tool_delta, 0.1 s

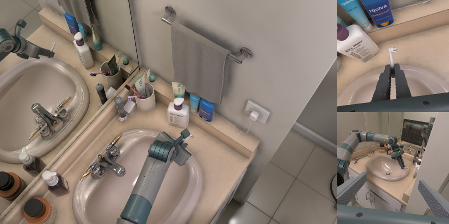R 512 987 389, -92 38 5, 8 5 100, 128. L 14 1287 521, 26 85 45, 75 12 -65, 10. Camera 1398, -3 89 46, 100 3 0

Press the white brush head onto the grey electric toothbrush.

R500500500500500500500 L493457474504524500490
